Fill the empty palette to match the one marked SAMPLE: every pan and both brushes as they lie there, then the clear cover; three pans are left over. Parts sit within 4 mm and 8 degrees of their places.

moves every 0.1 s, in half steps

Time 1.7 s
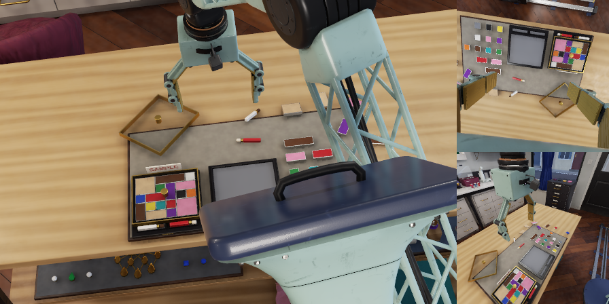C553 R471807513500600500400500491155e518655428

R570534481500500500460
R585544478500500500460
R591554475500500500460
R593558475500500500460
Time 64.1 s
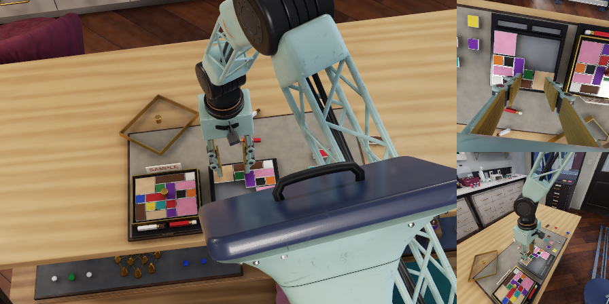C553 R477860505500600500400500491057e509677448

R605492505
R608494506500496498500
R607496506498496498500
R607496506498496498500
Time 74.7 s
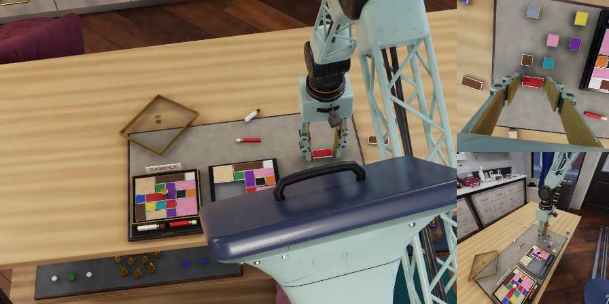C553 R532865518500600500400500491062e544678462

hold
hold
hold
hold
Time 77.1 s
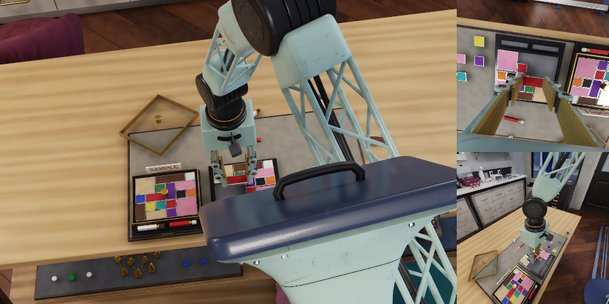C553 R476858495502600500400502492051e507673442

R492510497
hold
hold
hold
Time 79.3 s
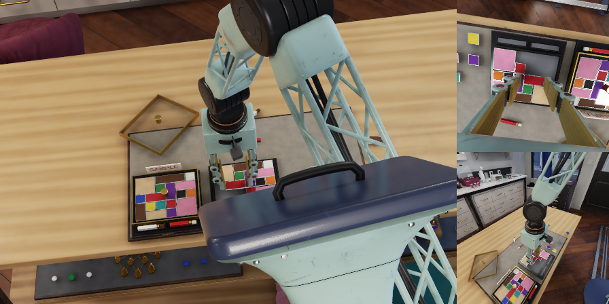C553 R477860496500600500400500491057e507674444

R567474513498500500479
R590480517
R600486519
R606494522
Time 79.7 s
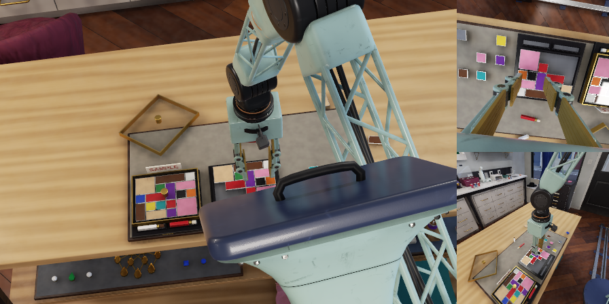C553 R491856499499600500400499491054e519669446

R606498520
R606506522
R604512520
R592520518
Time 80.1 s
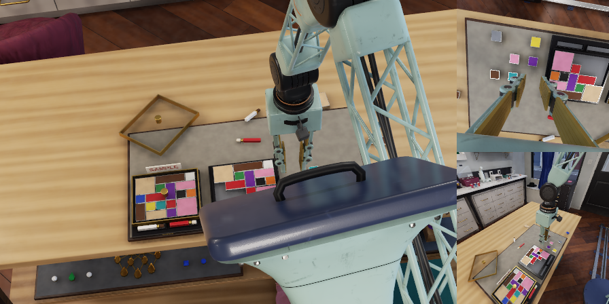C553 R515857503498600499400498491036e534669450

R575524515
R547524510
R523522506
R508512501
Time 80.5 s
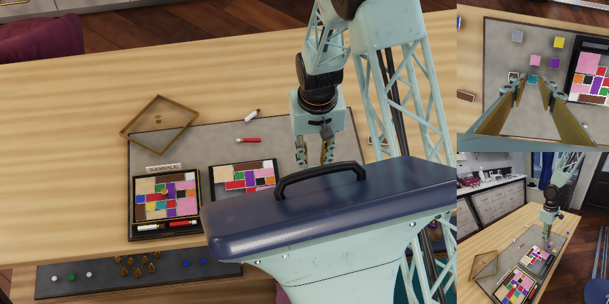C553 R526861506499600499400499491036e540671455

hold
hold
hold
R498508500
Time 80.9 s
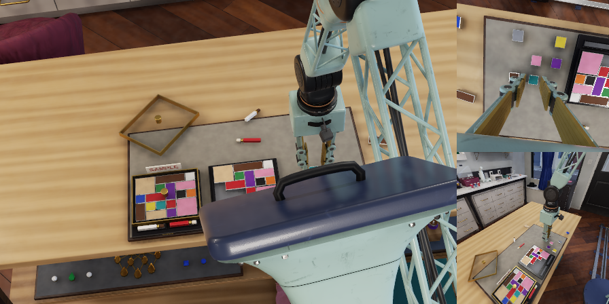C553 R526862506500600500400500491036e540672455

R496516499
R496520499
R500516500
R500508500
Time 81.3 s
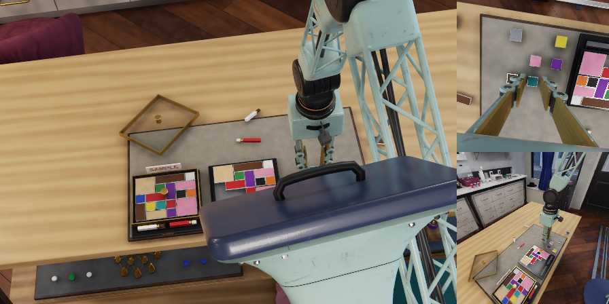C553 R526865505500600499400500491036e539674457

hold
R500500500
R500500500502500500487
hold
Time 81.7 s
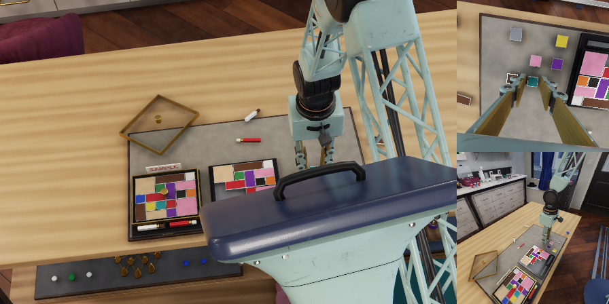C553 R526866506500600500400500491036e539674457

hold
hold
hold
R502500500500500500496
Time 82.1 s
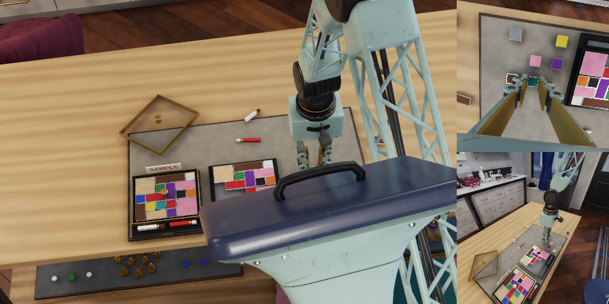C553 R526866505500600500400500491025e539674457

hold
hold
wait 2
R496488497
R488476496
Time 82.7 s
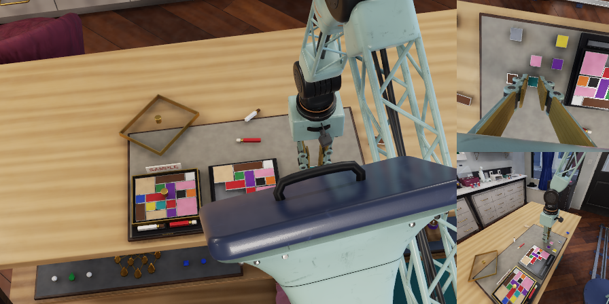C553 R526866506500600500400500491025e539674456

R465468488
R441468480
R418472470
R406476466
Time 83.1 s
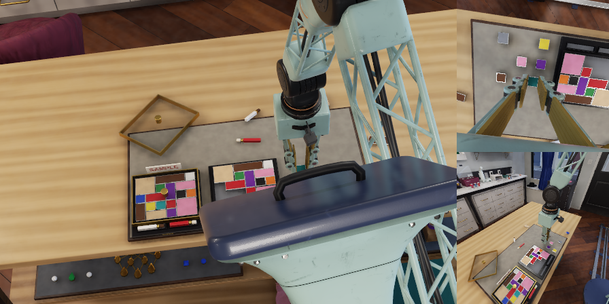C553 R515859502500600501400500491025e532669450

R402484465
R402490465498500502500
R402496465
R402500465
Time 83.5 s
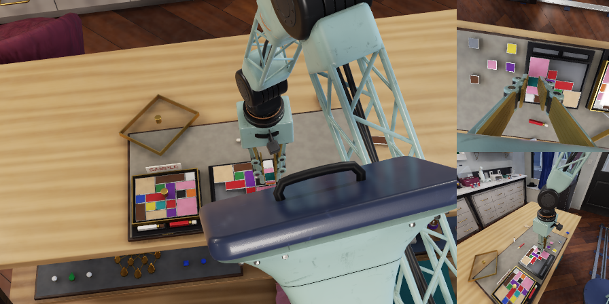C553 R495856494501600501400501491025e519668443

R412508469
R427512476
R452518484
R475518492
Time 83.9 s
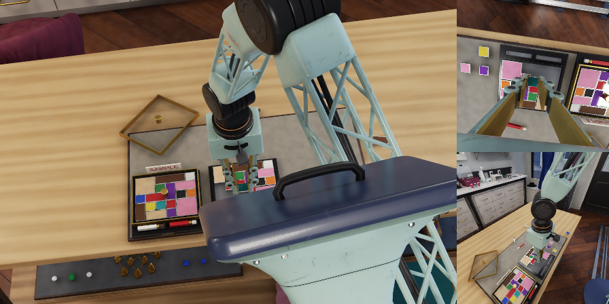C553 R480858489502600500400502491025e508670440

R492512497
hold
hold
hold
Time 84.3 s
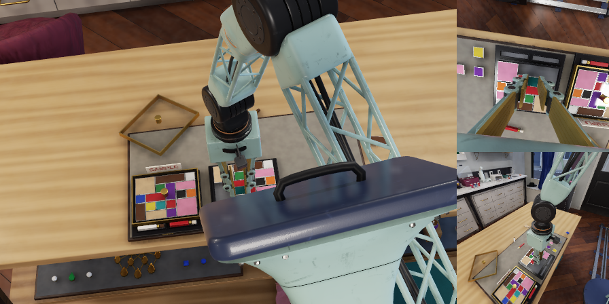C553 R479860489500600500400500491025e508671441

R498506500
R498510500
R498514500
R500512500
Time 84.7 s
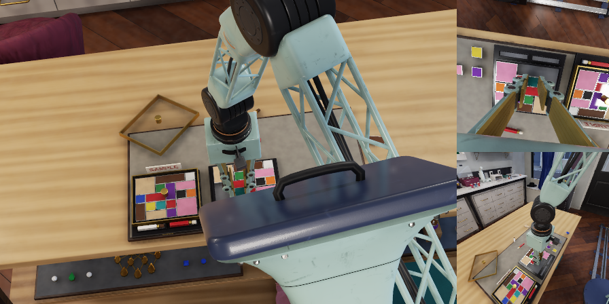C553 R479861488500600500400500491025e507672442

R503508505
R507504509
R507500507
R503500505500500500515
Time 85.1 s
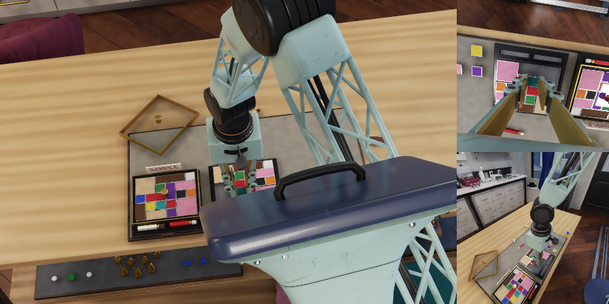C553 R479863490500600500400500491025e507673443

R502500502500500500506
hold
hold
hold
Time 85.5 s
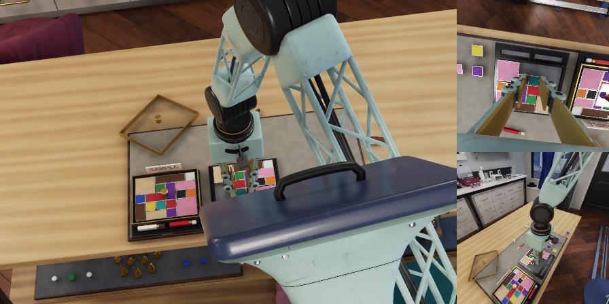C553 R480863490500600500400500491031e508673443

hold
R502488498
R510478500500500500505
R532470501
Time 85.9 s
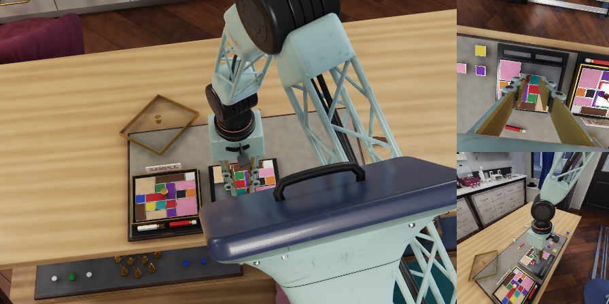C553 R481860490500600500400500491031e509672442

R558472504
R580478505
R592486505
R598502506
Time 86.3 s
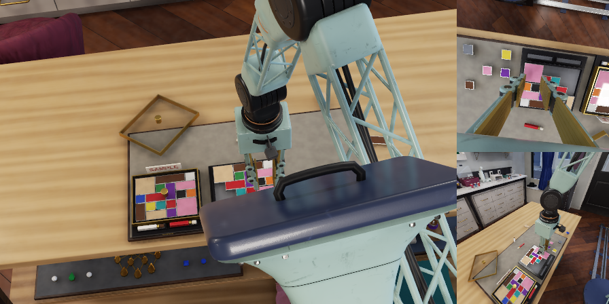C553 R498856491499600500400499491036e519666442

R596508506
R584518504
R566524503
R540528503
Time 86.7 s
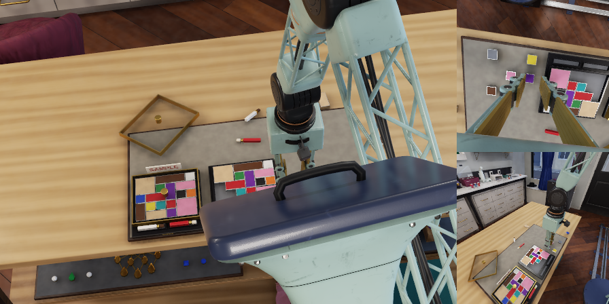C553 R514860492499600500400499491036e530667447

R518522503
R504514499
hold
R500500500
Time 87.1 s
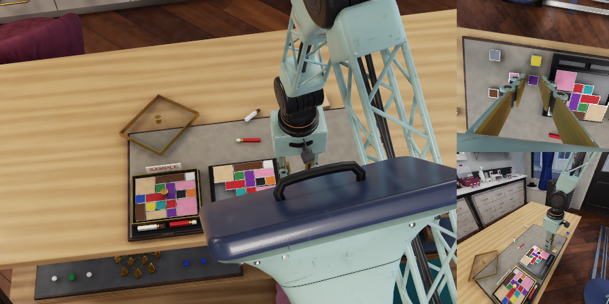C553 R515862492499600500400499491036e531669449

hold
hold
R498508500
R498514500
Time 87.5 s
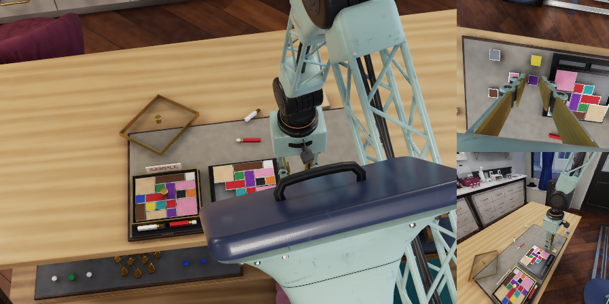C553 R515863492500600500400500491036e530669449

R498518500
R500514500
R500508502
R500504500
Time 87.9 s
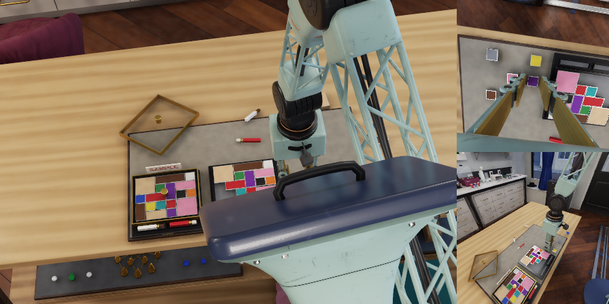C553 R515866492500600500400500491036e529671451

hold
R500502500500500500486
hold
R500500500
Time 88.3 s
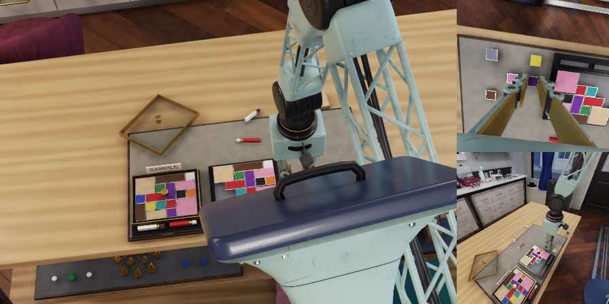C553 R515866492500600500400500491025e529671451

hold
hold
R500500500500500500496
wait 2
R496488499
R488474496
R465462488
